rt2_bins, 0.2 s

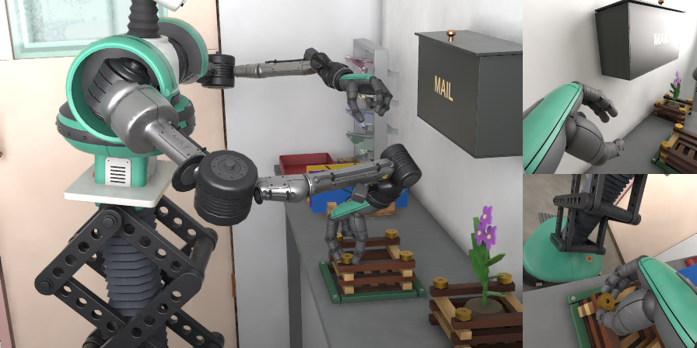R 452 -184 88, 0 0 -100, -79 61 0, 20, tips 16 29 125, 24 65 125, 6 64 126, -10 40 66, -21 39 59. L 519 170 291, 11 -70 -71, -85 30 -43, 32, tips 15 -23 124, 24 -71 125, 6 -70 125, -10 -40 66, -21 -39 59. Base. Camera 402 -1432 641, -8 95 -29, 100 8 -4

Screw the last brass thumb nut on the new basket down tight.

0 128 128 128 128 128 128 242 128 135 127 128 129 128 128 129 127 128 128 126 128 128 127 128 128 128 128 128 128 170 128 128 128 128 128 128 128 128 128 128 128 128 128 128 128 128 128 128
